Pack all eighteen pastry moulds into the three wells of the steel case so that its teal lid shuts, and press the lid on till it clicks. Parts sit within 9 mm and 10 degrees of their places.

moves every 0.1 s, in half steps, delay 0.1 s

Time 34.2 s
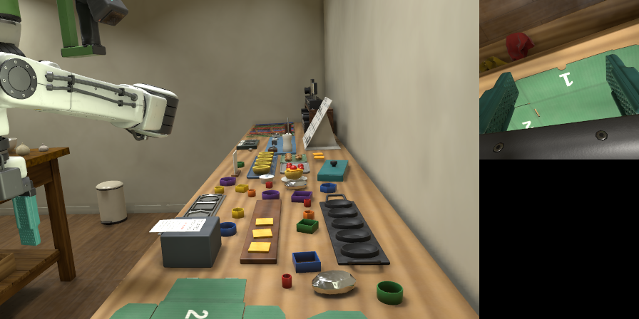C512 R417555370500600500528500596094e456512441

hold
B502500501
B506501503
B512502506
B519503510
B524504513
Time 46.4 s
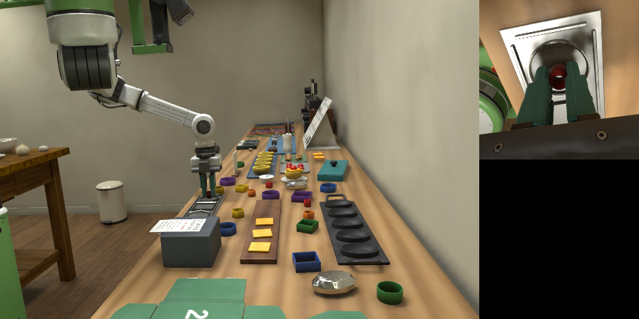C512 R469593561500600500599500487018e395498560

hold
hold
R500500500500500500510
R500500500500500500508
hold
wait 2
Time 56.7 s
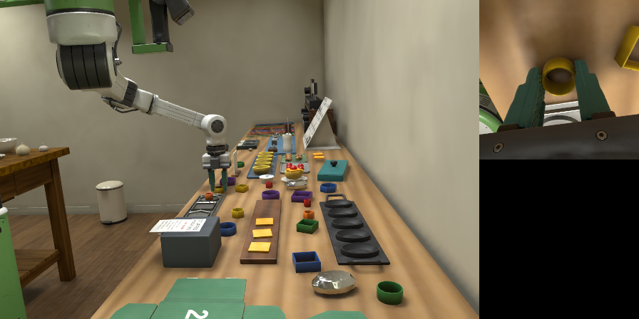C512 R476595584500600500599500488034e404503561

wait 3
R497476494e496476504
R494452482e486460505
R486442455
R477452426
R472472408
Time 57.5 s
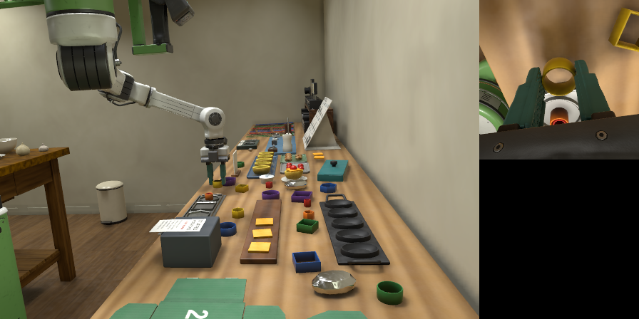C512 R475587579500600500599500488034e401496562

R472492408
R480512437500500502500e488498497
R491522471e500504500
R497518490
hold
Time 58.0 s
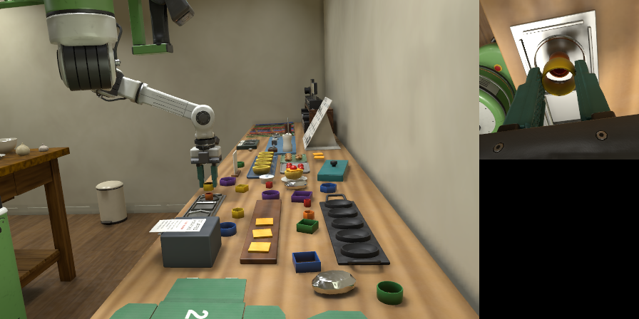C512 R469586561500600501599501488034e394493561

hold
hold
R500502500
R500506502
R500518502
R500528500
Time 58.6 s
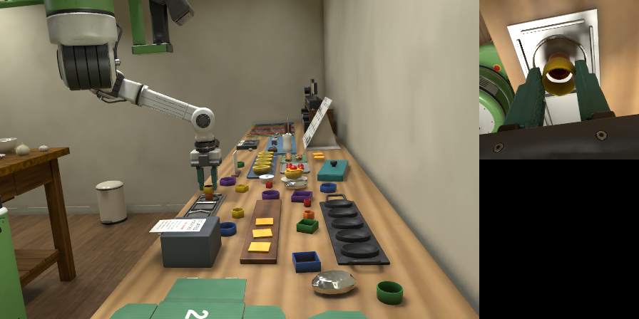C512 R469588561500600500599500488034e395494561

R500530498
R500524498
R500512500
R502504500
hold
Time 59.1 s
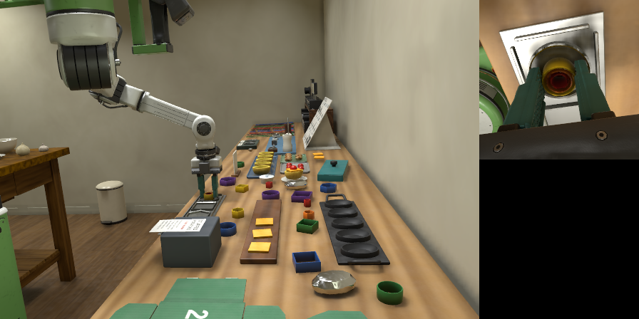C512 R469594561500600500599501488034e395498560

R500500500
R500500500500500498510
R500500500500500500509
R500500500500500500500
hold
hold
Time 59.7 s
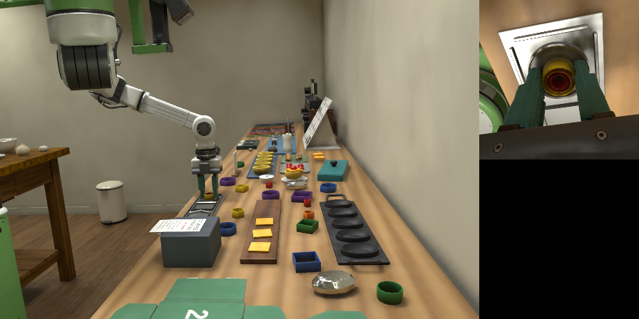C512 R469594561500600500599500488034e395499560

hold
hold
hold
R503474494
R510452481500500500514
R528456451500498500500
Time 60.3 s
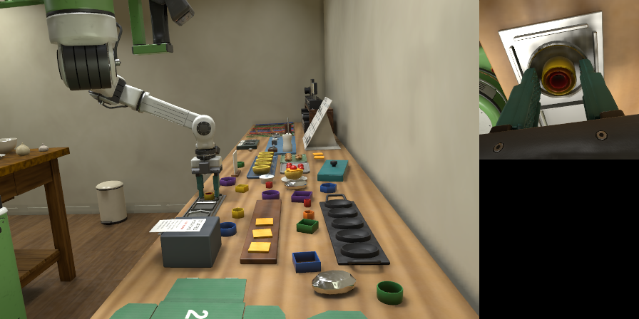C512 R470592560500600500599500488043e395498560

R545474422500496500500e551486512
R556484407500494500500
R556486405500494500500
R556490403500494500500
R556492403498494500500
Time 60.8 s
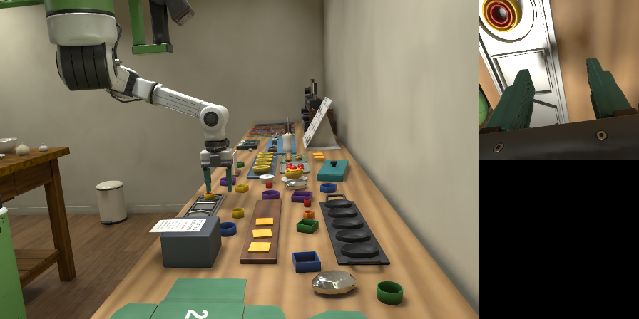C512 R481585541500600501600500492057e408495563

R556492403498494500500
R556492403500494500500
R558494403500494500500e605516485
R558496405500494500500
R556496405500494500500
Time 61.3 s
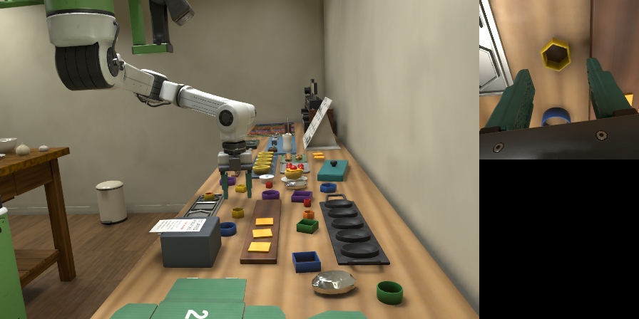C512 R496583515500600500600500497057e433500561

R556496403
R556496403500496500500
R558496403500494500500
R556496405500494500500e596512445
R556496405500494498500
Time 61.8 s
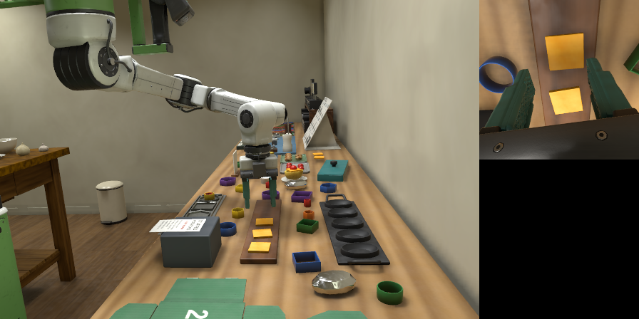C512 R511582489499600500600501502057e460506551

R556498405500494498500
R558498403500494500500
R556498403500494500500
R556498403500494498500e571504419
R556498403498494498500e567500416
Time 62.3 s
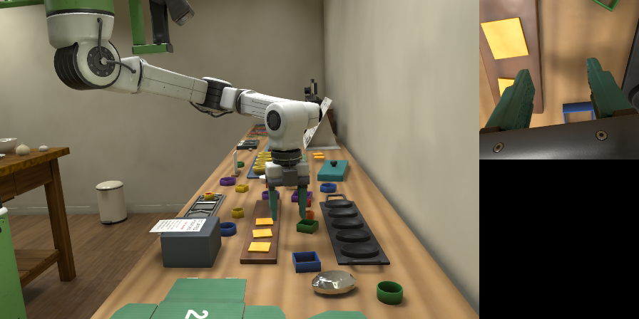C512 R526582462499600501600501508057e483510531

R556500403498494498500
R558500405500494498500
R556500405500494500500
R556502405500496500500
R556504405500496498500e539496392
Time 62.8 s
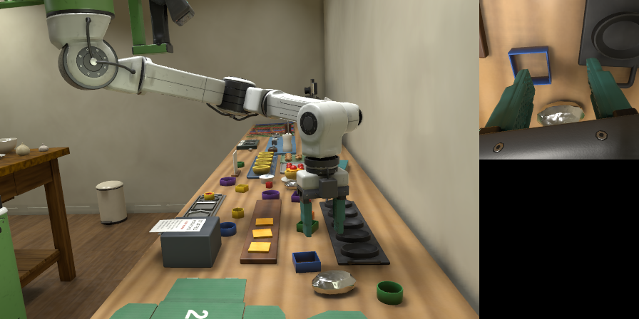C512 R541582436499600500599501514057e499511506

R558504405500494498500e532492387
R558504403500494498500e524494381
R558508405500494498500e515498372
R554514411500494498500e504500369
R537524441500494498500e495506404
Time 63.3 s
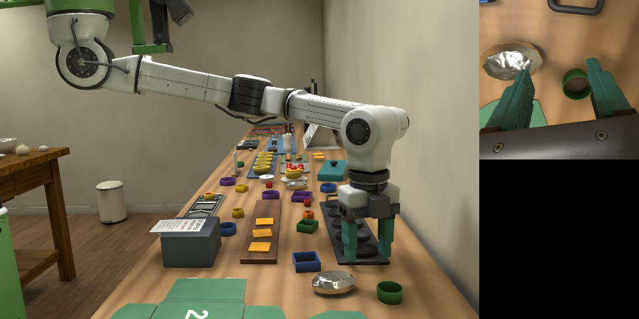C512 R556583410499600500598501519057e507510474

R519532470e491512447
R509522493500498498500
hold
hold
hold
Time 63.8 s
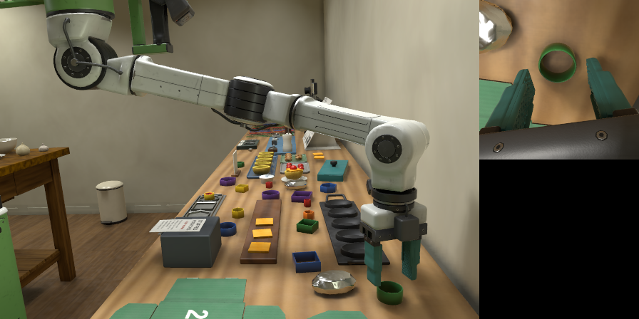C512 R562589402500600501598500522057e506511459

hold
hold
R496514502
R494530503
R496534502
R500524500
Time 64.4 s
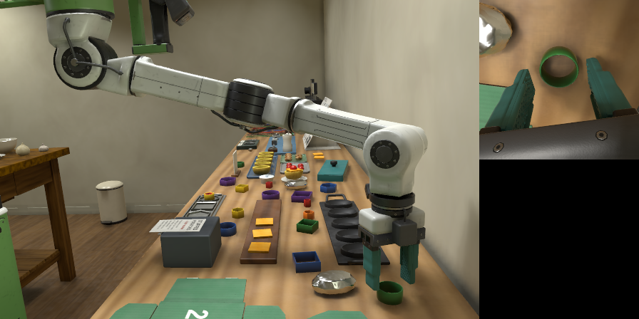C512 R561592402500600501598500522057e505513459

R500514500
hold
hold
R500498500498500500482
hold
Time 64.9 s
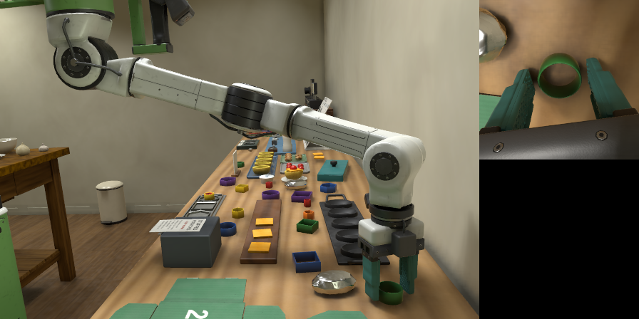C512 R561596402500600500598500522057e504515458

hold
hold
hold
hold
hold
R498498500500500498495
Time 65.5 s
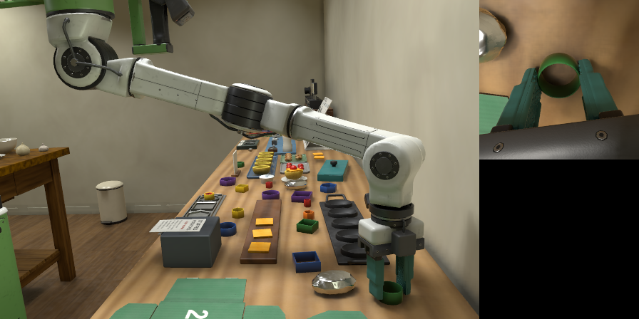C512 R561596402500600500598500522042e504515458

hold
R500498502
hold
hold
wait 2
R498472500
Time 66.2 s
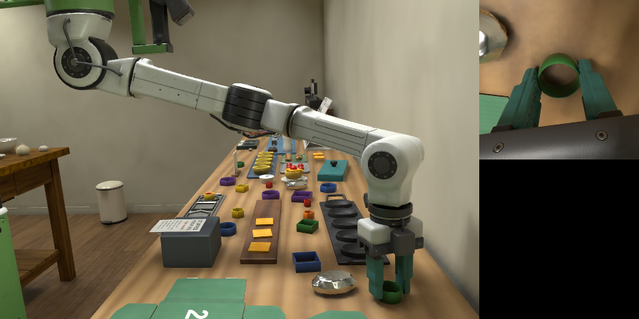C512 R561595402500600500598500522042e504515459

R495444507
R485426529500502502500e515464561
R470424551500504502500
R458434572500506502500
R451448583500506502500
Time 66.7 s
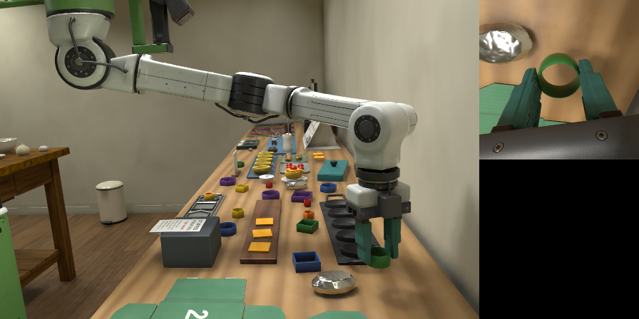C512 R557580410501600499598499520042e507509472

R448464589502506502500e484486612
R446472591502506502500e477488606
R444480593500506502500e469490607
R444484595e461492606
R444490595500504502500
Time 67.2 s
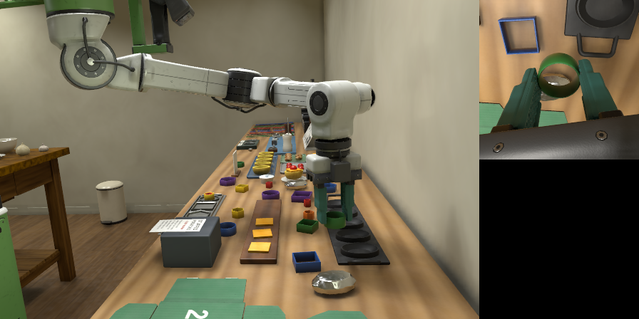C512 R543571434501600500599499515042e502505502

R444492595500506502500
R444496595500506502500
R444498595500506502500e438496588
R444500595500506502500e433494582
R444500595500506500500e425494581
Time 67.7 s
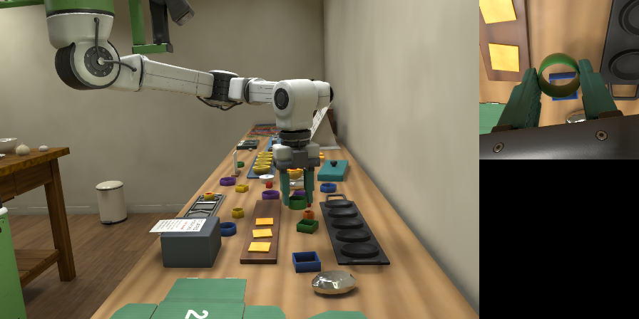C512 R528570459500600500600500510042e488505528

R444502593500506500500e420494575
R444504593e416492570
R444506593502504502500
R444508595502506502500
R446508593500506500500
